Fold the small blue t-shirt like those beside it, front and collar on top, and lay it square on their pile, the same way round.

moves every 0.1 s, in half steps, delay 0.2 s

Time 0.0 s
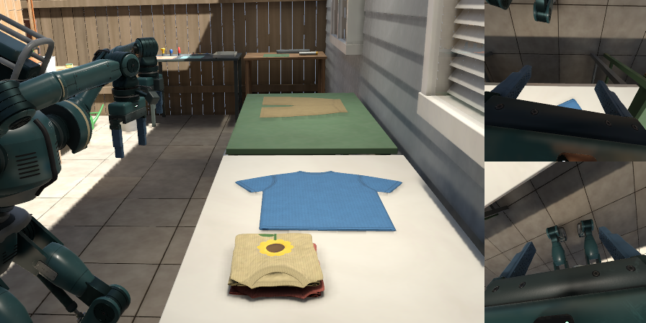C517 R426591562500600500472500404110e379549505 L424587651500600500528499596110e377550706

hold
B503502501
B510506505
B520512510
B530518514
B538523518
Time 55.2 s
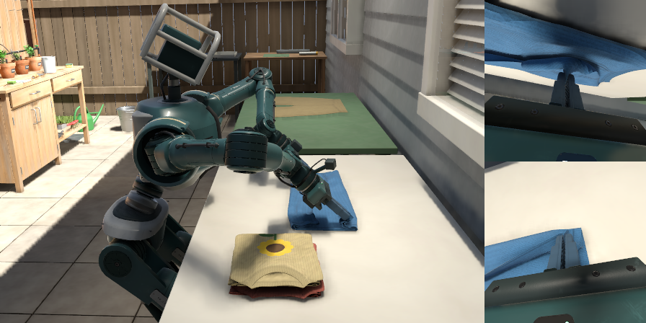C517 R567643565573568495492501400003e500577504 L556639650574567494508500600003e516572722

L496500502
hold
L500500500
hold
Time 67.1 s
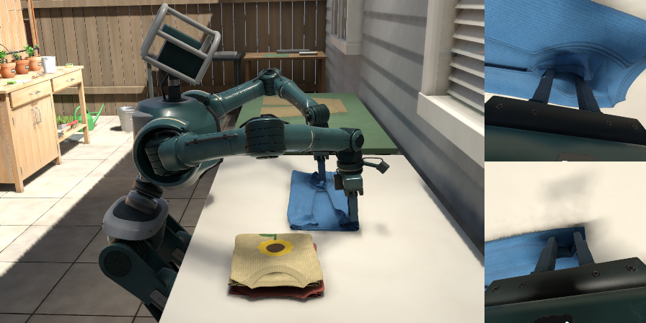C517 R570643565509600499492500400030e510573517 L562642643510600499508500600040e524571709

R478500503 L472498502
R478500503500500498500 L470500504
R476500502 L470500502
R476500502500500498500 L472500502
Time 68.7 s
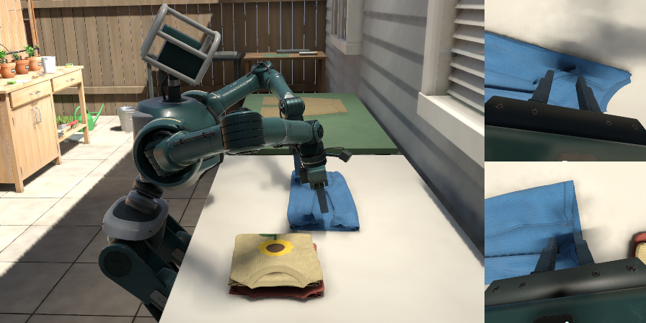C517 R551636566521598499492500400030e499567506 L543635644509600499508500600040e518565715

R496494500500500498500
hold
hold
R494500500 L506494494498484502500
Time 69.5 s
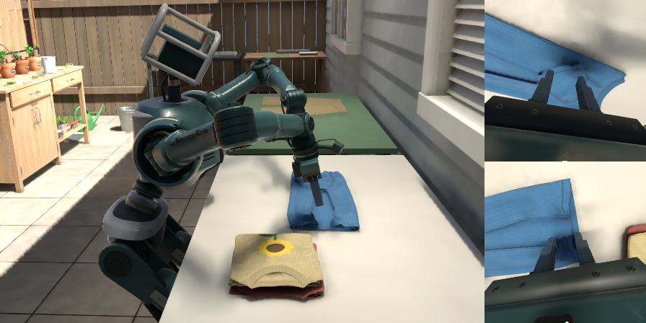C517 R547632566525597497492499400033e495564504 L545628641508600499490502599040e518561711

R486500501500500496500 L515488481496466500500e503484478
R486500499 L515488481496466500500
R486500499500500498503 L513490481498466500500
R488500501500500498500 L513490479498466500500
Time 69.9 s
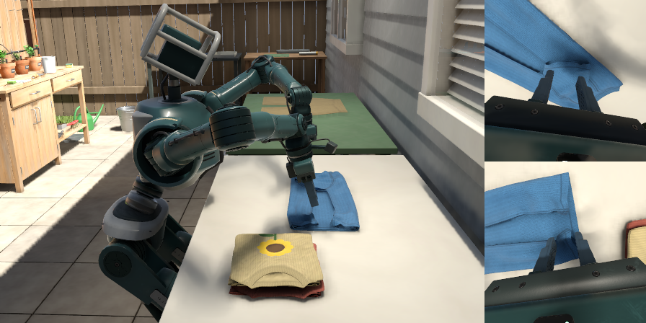C517 R544632566527596498492500400033e493564503 L549626637508600499464504593040e519558707

R488500501500500498500 L516492477496466500500
R488500501500500498500 L516494477496466498500
R488502499500500498500 L514494477498466498500
R490502499500500498500 L514496475498466500500
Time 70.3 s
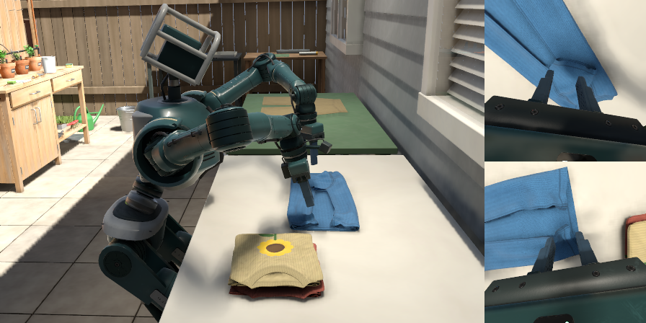C517 R541632566529596498492500400036e491564502 L552624632509600499440506580040e521557701

R490502499498500498503 L514498475496466500500
R490500501498500498500 L514500475496466500500e504490472
R490500501500500498500 L514500473496468500500
R490502499500500498500 L516500469496468498500
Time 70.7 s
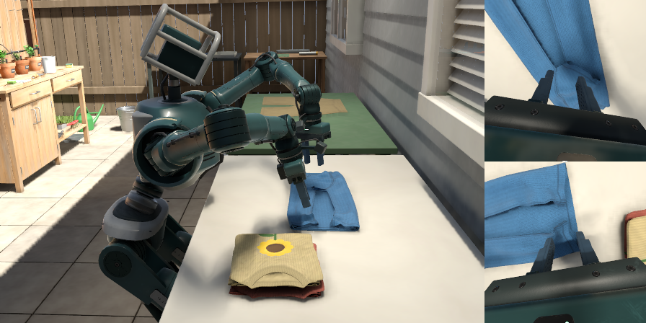C517 R539632566530595497492499400039e491564501 L555623626510600499421508561040e523555695

R492502499500500498500 L516502467496466498500
R494500500500500498500 L516502465496466498500
R494500500500500498500 L516502463496466498500
R494502500500500498500 L517502461496466498500
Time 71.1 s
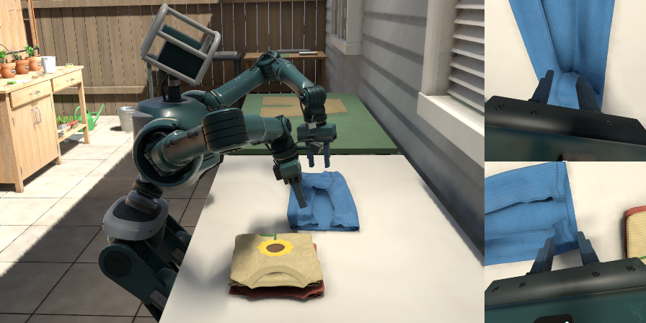C517 R537632566532595497492500400039e490564500 L558623619512599499409511539040e524554687

R494502500 L517504459494466498500
R496500502500500498500 L517504457494466498500
R498500502 L517504457496466498500
R498502500 L515504457496466498500e499498452
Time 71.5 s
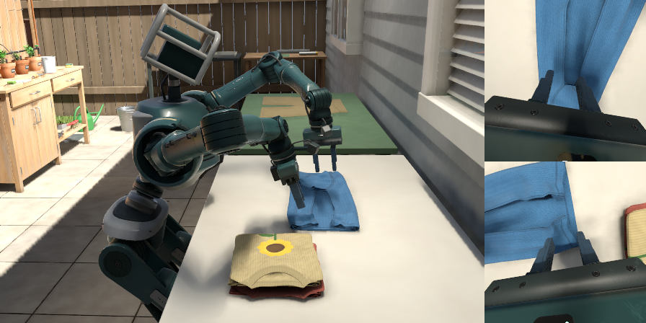C517 R536633566533594497492500400039e489564500 L562624610513599499402513513040e526554678

R496502500 L515504459494466496500e497498454
R496502500500500498500 L515504457494466496500e497502456
L513504457494466498500
R498502500 L513504459494468498500
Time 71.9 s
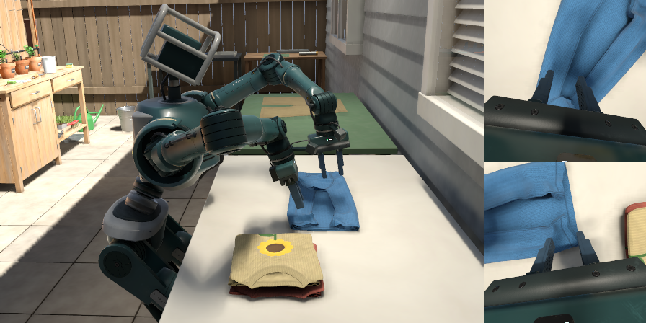C517 R535633566534594497492500400039e489565500 L565625600516599499402516486040e525555667

L511506461494468496500
R498502500 L509506460492466495500
R498502500500500498500 L507506462492468497500
R498502502 L504506464494468498500
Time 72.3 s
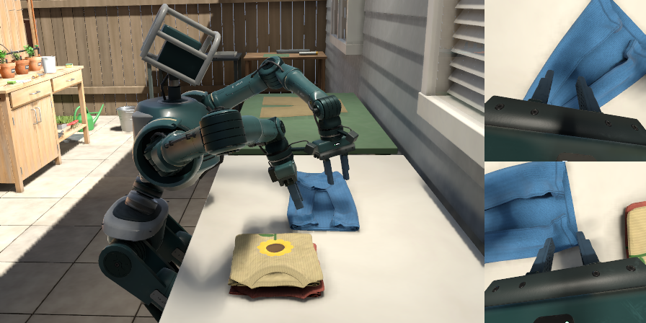C517 R535633566535594497492500400039e489565499 L568626591519598499410517461040e525557658

R498502500 L502506466494468498500
R498502500 L502506468492468497500
R498504500 L502506468492468497500
R498504500500500498500 L500508470492468497500
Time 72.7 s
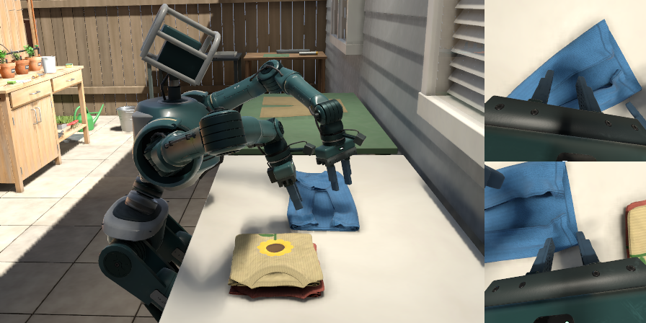C517 R535634566535593497492500400039e488565499 L568627583521598498422516439040e524559650

L500510470492468499500e500520474
R500502500e500492504 L500510470492468499500e502524476
R500502500e502492504 L502510472492468497500e502524476
R498502502 L500510472494468498500e499524478
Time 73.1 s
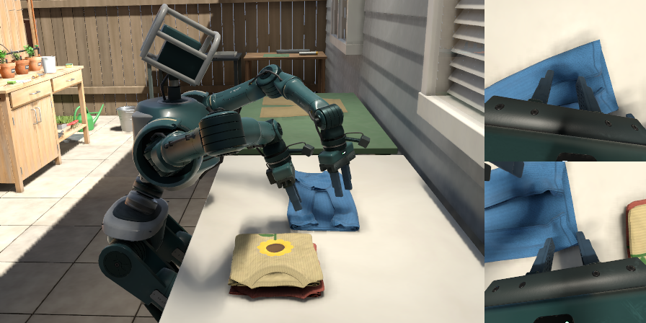C517 R534635566536593497492500400039e488565499 L569629577522597498440512421040e523563644

R498504500 L500514472492468497500e498522476
R500504500 L500514474492468497500e497522478
R500504500 L500514474492470499500e497526478
L500514474492470497500e496524476
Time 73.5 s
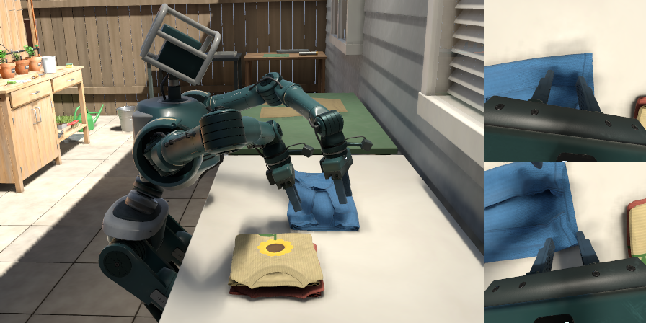C517 R534635566536593497492500400039e489565499 L569632571525597498462508408040e523568638

R500502500498500498500 L498514474492470497500e495524478
R500502500 L498514474492470497500e499536482
R500504500500500500500 L499514478492472499500e507552488
L501508488494482500500e508538497
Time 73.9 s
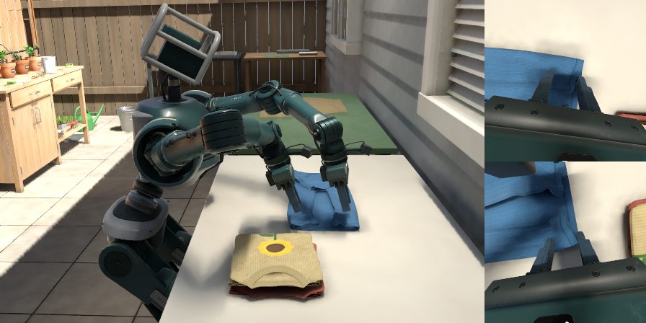C517 R534636566537593496492499400039e489565500 L568635566526596498482503402040e522572634

hold
L500500500
hold
hold
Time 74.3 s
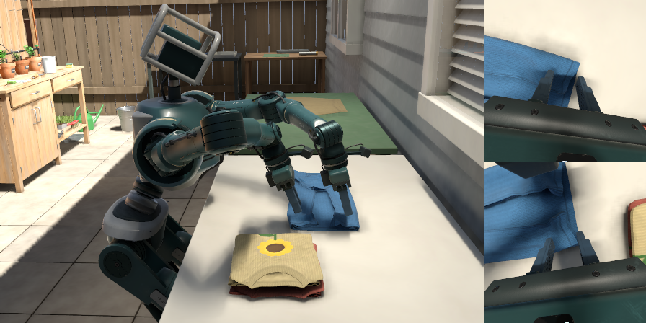C517 R534636566537593497492500400039e489565500 L568636563527596498493500400040e523579633

hold
R498510502 L500510502
R498522504500500502500 L502520504
R498530506 L504528506
R499530508500498502500 L502530506
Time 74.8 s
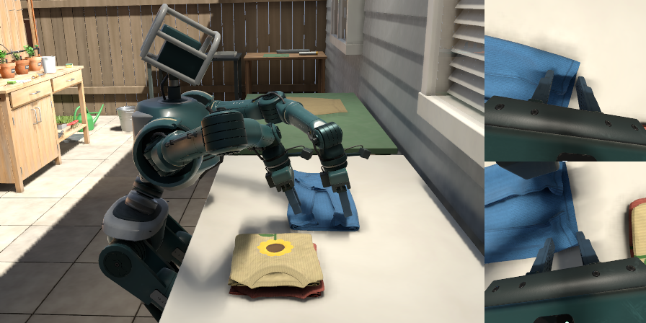C517 R534638566536593497492500400039e490566500 L568638564527596498492500400040e523580633

R498528506502498504500 L502528504
R498524504 L502524504
R498516502 L502514504
hold
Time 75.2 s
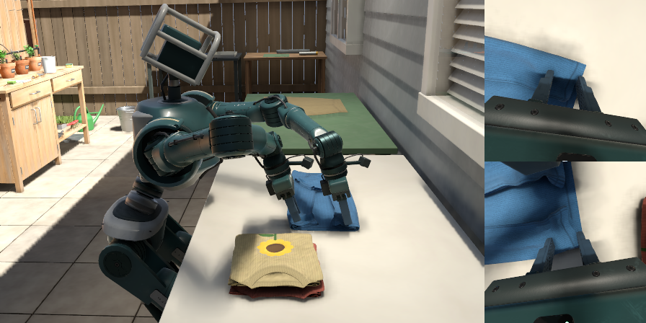C517 R533644568534594498492500400039e493568501 L569645565527596498492500400040e525583634

L500500500
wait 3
L500502500
R502504500 L500504500
L502506500
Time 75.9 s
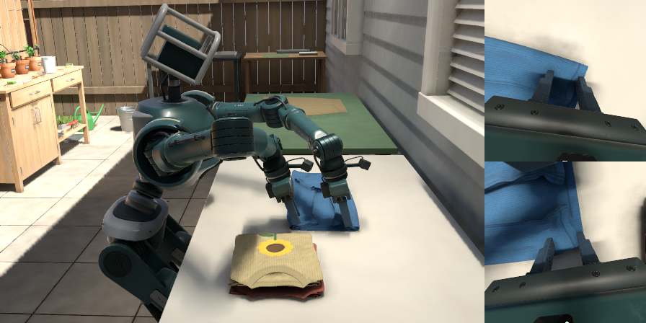C517 R533645568534594498493500400039e493569501 L569645565527596498492500400040e525583635

R502504500 L502506500
R502506500 L502506500
R502506500 L502506500
R502504500
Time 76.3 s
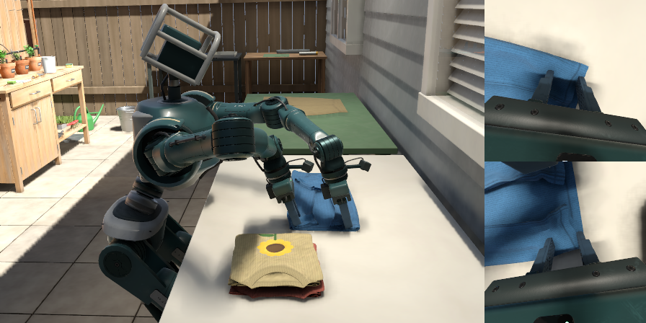C517 R534646568534594498493500400039e494569501 L569646565527596498492500400040e525584634

R502504500
hold
R500504500 L502506500
hold
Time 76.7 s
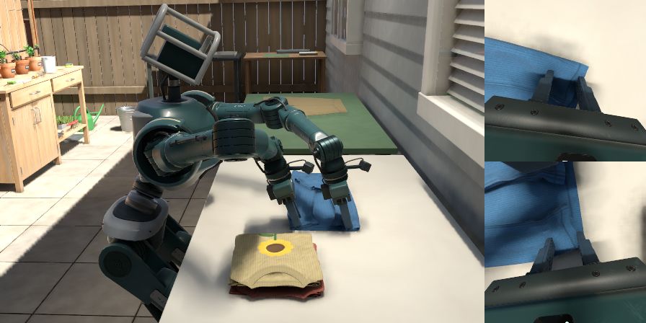C517 R534647568534594498493500400039e494570502 L569646565527596498492500400040e525584634

R502504500500500500494 L502506500500500500494
L502506502
R502502502500500500493 L500506504500500500494
R502504504 L500506504
